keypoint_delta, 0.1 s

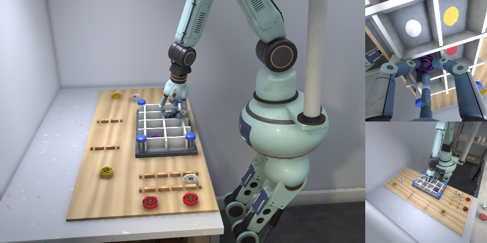R -38 617 1283, -14 98 12, -76 -19 63, 27, tips 0 -21 146, 18 10 146, -20 11 146. Base. Camera 685, 0 45 89, 100 0 0

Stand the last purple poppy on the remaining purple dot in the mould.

R501501500488497509510503491t500502499i496497498m504498499 B500500500
